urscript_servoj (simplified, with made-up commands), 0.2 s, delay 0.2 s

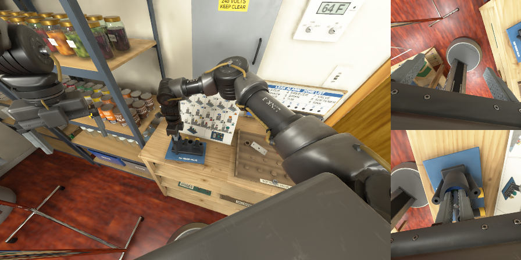R joints 94 5 -113 74 -69 9 99, 579 -82 967, 0 0 -100, 88 -48 0, 12. L joints 150 13 -139 116 -47 47 -165, 435 197 1244, -10 10 -99, 25 -96 -13, 110. Torso joints 828. Head -20 48. Camera 125 -27 1522, 63 -23 -74, -34 -94 0
right: servoj([1.6386, 0.0944, -1.9638, 1.2978, -1.2128, 0.1625, 1.7227])
right: rq_move(227)
left: servoj([2.6222, 0.2272, -2.4342, 2.0185, -0.8120, 0.8135, -2.8877])
left: rq_move(0)
set_torso([0.828])
set_head([-0.3492, 0.8383])

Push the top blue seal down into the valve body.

right: servoj([1.5997, 0.0832, -1.9799, 1.2485, -1.1896, 0.1584, 1.6914])
left: servoj([2.6132, 0.2210, -2.4398, 2.0030, -0.8128, 0.8175, -2.8977])
